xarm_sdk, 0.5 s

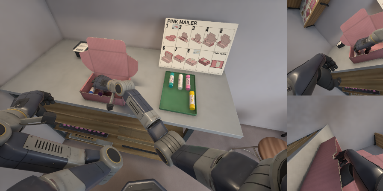R 636 181 877, 56 17 -81, 27 89 38, 41, tips 13 19 123, 21 75 125, 4 75 125, -13 76 122, -28 77 110. L 412 310 1022, 37 6 -93, -91 -16 -38, 29, tips 15 -25 124, 21 -69 125, 4 -68 125, -12 -69 122, -27 -71 109. Base. Head -6 50. Camera 109 -6 1416, 64 -6 -77, -10 -100 0
right.set_servo_cartesian([636.1, 181.1, 876.9, 154.9, 26.9, 151.2])
right.set_gripper_position(362)
right.move_thumb(13.5, 19.1, 123.5)
right.move_index(21.0, 75.0, 125.4)
right.move_middle(4.1, 74.9, 125.4)
right.move_ring(-12.5, 76.0, 122.1)
right.move_little(-27.7, 77.3, 109.5)
left.set_servo_cartesian([411.9, 310.1, 1022.2, -157.9, -0.1, -80.3])
left.set_gripper_position(256)
left.move_thumb(14.8, -24.6, 124.3)
left.move_index(20.6, -68.9, 125.0)
left.move_middle(4.0, -68.2, 125.1)
left.move_ring(-12.0, -69.0, 121.9)
left.move_little(-27.3, -71.0, 108.9)
base.move(0.0, 0.0, 0.0)
head.move(-5.6, 49.9)

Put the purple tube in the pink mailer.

right.set_servo_cartesian([634.3, 172.9, 932.7, 156.4, 27.0, 151.9])
right.set_gripper_position(418)
right.move_thumb(16.1, 15.6, 124.4)
right.move_index(20.9, 74.8, 125.3)
right.move_middle(4.2, 75.0, 124.6)
right.move_ring(-12.5, 76.3, 122.1)
right.move_little(-27.6, 77.5, 109.5)
left.set_servo_cartesian([412.5, 309.8, 1022.0, -157.9, 0.0, -80.3])
left.set_gripper_position(254)
left.move_thumb(14.9, -24.2, 124.4)
left.move_middle(4.1, -67.8, 125.2)
left.move_ring(-12.0, -69.2, 121.9)
left.move_little(-27.1, -71.4, 108.9)
base.move(0.0, 0.1, 0.0)
head.move(-5.5, 49.8)
